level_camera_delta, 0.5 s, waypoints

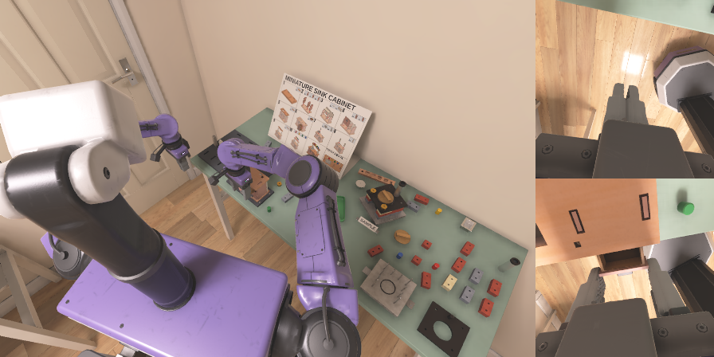R -139 788 576, 0 100 0, 72 0 -70, 53. L -373 771 694, 0 100 0, 72 0 -69, 5. Base. Camera 865, -4 78 63, 100 5 0

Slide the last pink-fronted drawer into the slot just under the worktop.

R514501515499500500490 L500500500500500500503 B500500500
